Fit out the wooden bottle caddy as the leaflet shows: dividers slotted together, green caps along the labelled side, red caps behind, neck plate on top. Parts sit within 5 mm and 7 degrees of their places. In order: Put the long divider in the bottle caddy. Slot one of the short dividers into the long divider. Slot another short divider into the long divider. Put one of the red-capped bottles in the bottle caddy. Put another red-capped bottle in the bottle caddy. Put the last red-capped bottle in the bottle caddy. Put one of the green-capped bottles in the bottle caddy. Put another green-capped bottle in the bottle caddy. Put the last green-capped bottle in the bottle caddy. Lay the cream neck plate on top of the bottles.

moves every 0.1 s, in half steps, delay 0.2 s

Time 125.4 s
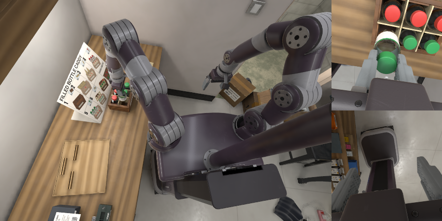C565 R585673365500600499599500513094e598557331 L458708369501600498512502599031e476588345

L503560496
L503562496
L500556498
L502544498
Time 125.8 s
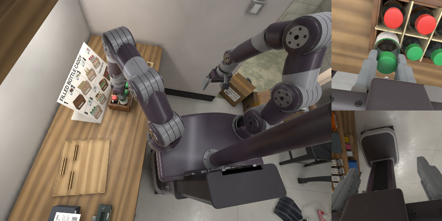C565 R585673365500600499599500513094e598557331 L458720369501600498512502599031e473599349

L502530498
L503514496
hold
L502496498
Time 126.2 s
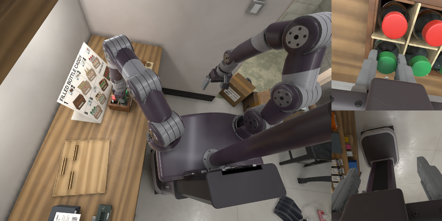C565 R585673365500600499599500513094e598557331 L458729369501600498512502599031e471606350

hold
L502496500500500500511
hold
L502498498
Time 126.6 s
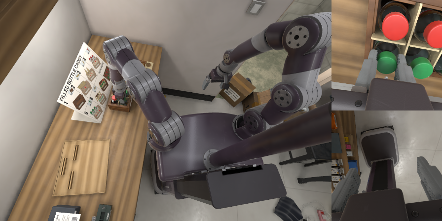C565 R585673365500600499599500513094e598557331 L458729369500600499512501599041e471606350

hold
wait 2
L502474498500498500500
L501452504500496500503
L501446531500492500500
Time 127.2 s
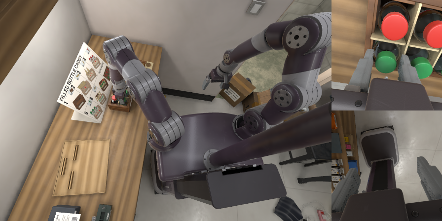C565 R585673365500600499599500513094e598557331 L458726369501600499511501599042e472604350

L502456557500486500500
L499470583500486500500
L497482597500486500504
L497490595500490500500
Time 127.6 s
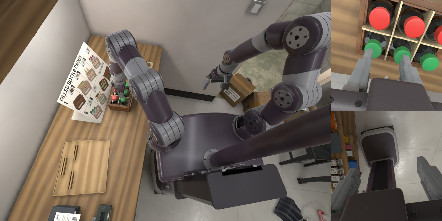C565 R585673365500600499599500513094e598557331 L458719380501600499503501600045e476600352

L500494581500492500500
L500496559502492500500
L499498538
L501498518502498500500
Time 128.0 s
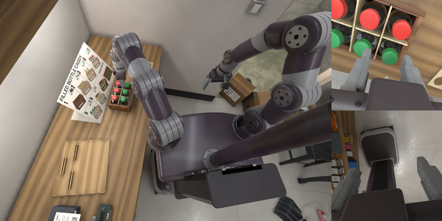C565 R585674365500600499599500513094e598557331 L457718397501600498496502600049e479608357

hold
hold
hold
B503500497
B513501488
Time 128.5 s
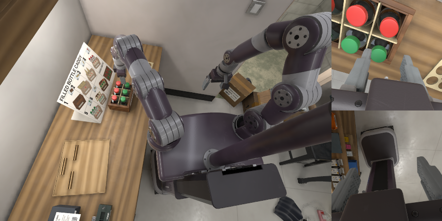C565 R585673365500600499599500513094e598557331 L457718400501600498495502600049e479609358

B528502475
B541502463
B549502454
B553502450
